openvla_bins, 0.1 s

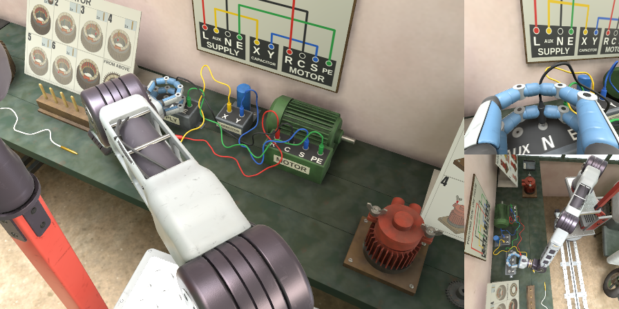R -151 -192 1290, 67 -58 46, 74 51 -44, 0, tips 19 -8 131, 18 4 131, -18 10 129, -18 -11 129. Base. Camera 965, -2 -65 -76

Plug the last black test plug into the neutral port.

128 130 130 128 128 128 0 128 128 128 128 128 128 128 128 128 128 128 128 128 128 128
